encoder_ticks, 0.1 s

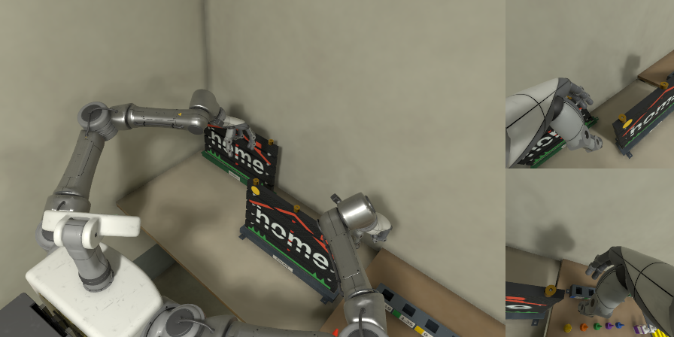R joints 96 92 -86 114 73 -76 76, 632 -464 378, 0 1 -100, 87 -50 -1, 56, tips 13 15 134, 26 87 135, 7 87 135, -11 43 71. L joints 100 56 -73 99 90 -61 56, 702 54 429, -9 -24 -97, -94 34 0, 68, tips 12 -9 134, 26 -93 136, 7 -93 136, -11 -44 71. Torso joints 701. Base. Camera -131 -519 1270, 62 39 -68, 56 -83 4
3141,3100,1068,3349,2880,1186,2909,56,13,15,134,26,87,135,7,87,135,-11,43,71,3191,2682,1212,3180,3073,1359,2680,68,12,-9,134,26,-93,136,7,-93,136,-11,-44,71,701,0,0,2048

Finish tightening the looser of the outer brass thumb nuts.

3136,3112,1071,3334,2884,1195,2883,69,11,8,134,26,94,135,7,94,135,-11,43,71,3190,2682,1212,3179,3074,1359,2679,69,11,-9,134,26,-93,136,7,-94,136,-11,-44,70,701,0,0,2048
